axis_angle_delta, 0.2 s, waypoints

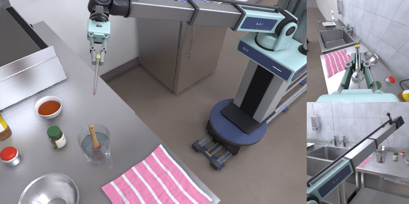R 1043 -97 442, 56 77 -30, 83 -53 19, 10. Base. Camera 1340 506 1011, -43 -48 -76, -77 64 3

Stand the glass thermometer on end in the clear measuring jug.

position: 7.1 -1.1 2.4; rotation: 0.83 -0.11 -0.55 26.2; gripper: 0.7
base: 0.0 0.0 0.0
